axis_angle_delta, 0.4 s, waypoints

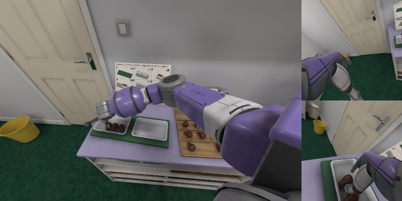R 589 -39 842, -1 1 -100, 100 -1 -1, 25, tips 15 19 124, 15 75 126, 6 44 73, -10 40 65. L 349 471 1180, 0 0 -100, -100 0 0, 96, tips 15 12 123, 21 -106 124, 4 -106 125, -13 -107 122. Base. Head -34 42. Camera 139 -47 1360, 61 -42 -68, -56 -83 0

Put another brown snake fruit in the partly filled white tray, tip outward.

right position: -2.0 -2.4 7.4; rotation: 0.01 -0.03 1.00 8.2; gripper: 2.5; thumb: 0.0 0.0 0.0; index: -0.1 0.0 0.0; middle: 0.0 0.0 0.2; ring: 0.0 0.0 0.1
left position: -0.1 0.0 0.0; rotation: 0.45 0.86 -0.23 0.3
base: 0.0 0.0 0.0
head: 0.1 0.0
